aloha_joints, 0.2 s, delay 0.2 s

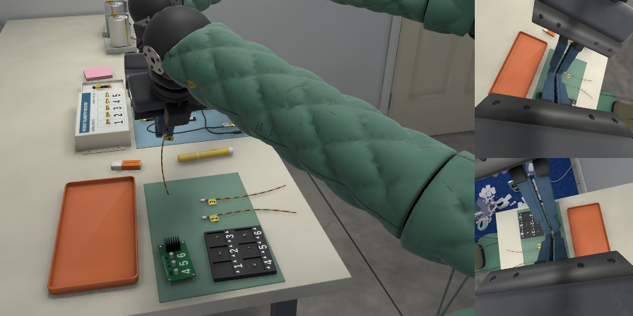R joints 101 47 -96 98 -63 59 -40, 836 -144 191, 11 60 -80, 99 -10 6, 5. L joints 90 26 -79 90 105 -66 -26, 837 -122 212, 2 -61 -79, -100 -4 1, 2. Torso joints 535. Camera 959 600 571, -27 -82 -50, -95 32 0
[1.566, 0.449, -1.374, 1.566, 1.840, -1.153, -0.449, 0.02, 1.766, 0.826, -1.681, 1.716, -1.104, 1.029, -0.702, 0.05, 0.535]

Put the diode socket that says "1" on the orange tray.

[1.559, 0.444, -1.386, 1.567, 1.835, -1.137, -0.449, 0.00, 1.761, 0.826, -1.681, 1.718, -1.105, 1.021, -0.704, 0.00, 0.539]
